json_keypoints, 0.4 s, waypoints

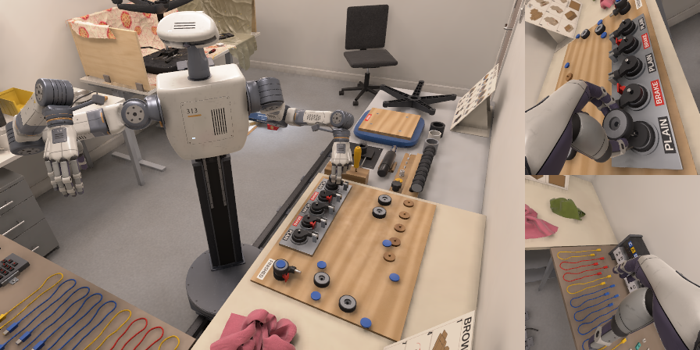R 379 -365 416, 0 0 -100, 100 0 0, 96, tips 15 -12 123, 21 106 124, 4 106 125, -13 107 122, -28 104 102. L 174 457 90, 1 0 -100, -92 38 -1, 42, tips 15 -18 124, 23 -75 125, 6 -74 125, -10 -43 56, -22 -42 51. Base. Camera 1268 -71 959, -80 17 -58, 25 97 -5
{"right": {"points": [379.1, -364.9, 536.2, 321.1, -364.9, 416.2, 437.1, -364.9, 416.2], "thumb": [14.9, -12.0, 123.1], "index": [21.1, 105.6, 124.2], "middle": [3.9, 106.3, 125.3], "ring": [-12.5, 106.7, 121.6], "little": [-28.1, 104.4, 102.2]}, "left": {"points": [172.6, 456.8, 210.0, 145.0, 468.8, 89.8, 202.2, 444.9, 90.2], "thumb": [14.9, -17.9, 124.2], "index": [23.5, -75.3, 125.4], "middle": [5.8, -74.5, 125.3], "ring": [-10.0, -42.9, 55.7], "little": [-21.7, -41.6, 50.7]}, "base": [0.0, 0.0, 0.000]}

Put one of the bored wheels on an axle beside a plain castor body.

{"right": {"points": [379.6, -364.5, 536.4, 321.5, -364.5, 416.5, 437.5, -364.5, 416.4]}, "left": {"points": [155.5, 452.5, 209.8, 133.9, 462.7, 89.8, 177.4, 443.7, 89.8], "thumb": [15.9, -36.7, 120.3], "index": [22.5, -66.1, 123.4], "middle": [5.8, -63.7, 122.1], "ring": [-10.0, -43.5, 55.5], "little": [-21.0, -40.8, 51.4]}, "base": [0.0, -0.1, 0.000]}
